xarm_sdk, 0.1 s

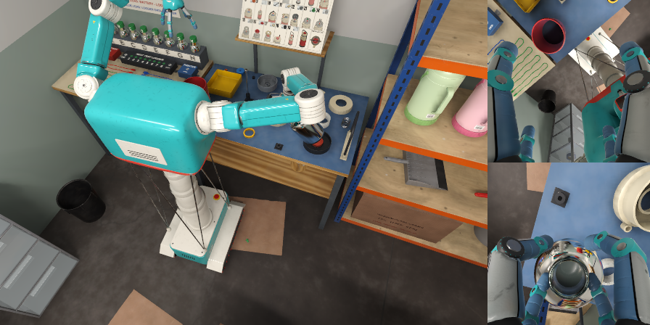R 338 -454 983, 0 -1 -100, 88 -47 1, 55, tips 0 -31 123, 31 0 123, 0 37 124, -36 0 124. L 377 33 1341, -1 0 -100, 0 -100 0, 126, tips 0 73 123, 73 0 123, 0 -73 123, -73 0 123. Base. Camera -633 -616 2019, 52 22 -82, 30 -95 -6
right.set_servo_cartesian([337.6, -454.3, 983.0, 179.6, 0.5, 62.2])
right.set_gripper_position(368)
right.move_thumb(0.0, -31.2, 123.2)
right.move_index(30.9, 0.0, 122.9)
right.move_middle(0.0, 36.8, 123.8)
right.move_ring(-36.4, 0.0, 123.7)
left.set_servo_cartesian([377.3, 33.0, 1340.7, 179.8, 0.4, -0.2])
left.set_gripper_position(850)
left.move_thumb(0.0, 72.7, 123.1)
left.move_index(72.8, 0.0, 123.1)
left.move_middle(0.0, -72.8, 123.1)
left.move_ring(-72.8, 0.0, 123.1)
base.move(0.0, 0.0, 0.0)

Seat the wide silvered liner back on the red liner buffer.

right.set_servo_cartesian([341.7, -467.4, 991.0, 180.2, -0.1, 62.1])
right.set_gripper_position(266)
right.move_thumb(0.0, -31.4, 123.3)
right.move_index(31.2, 0.0, 122.9)
right.move_middle(0.0, -2.6, 106.3)
right.move_ring(-0.9, 0.0, 108.2)
left.set_servo_cartesian([377.5, 33.3, 1340.8, 179.8, 0.4, -0.2])
